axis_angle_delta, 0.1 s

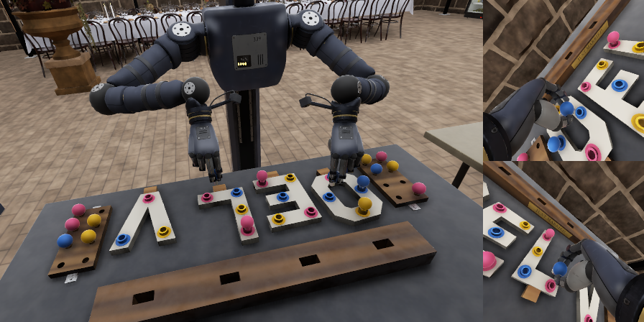R 504 -198 123, 0 0 -100, 100 0 0, 24, tips 15 27 124, 24 67 126, 6 66 125, -10 43 56, -22 42 51. L 577 118 107, 0 0 -100, -94 35 0, 27, tips 15 -25 125, 24 -66 126, 6 -67 126, -10 -41 64, -22 -40 58. Base. Camera 1083 -210 553, -81 13 -57, 19 98 -6

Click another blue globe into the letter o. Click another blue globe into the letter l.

right position: -1.3 4.1 -0.8; rotation: 0.00 0.00 1.00 2.5; gripper: 1.0; thumb: 0.1 0.4 -0.1; index: -0.1 -0.4 -0.1; middle: 0.0 -0.1 0.0; ring: -0.1 0.0 0.0; little: 0.1 0.0 0.1
left position: 0.0 -0.4 -1.3; rotation: -0.69 -0.72 -0.08 0.1; gripper: 2.3; thumb: 0.0 -0.2 0.0; index: 0.0 0.1 0.0; middle: 0.0 0.2 -0.1; ring: 0.0 0.0 0.0; little: 0.0 0.0 0.0
base: 0.0 0.0 0.0
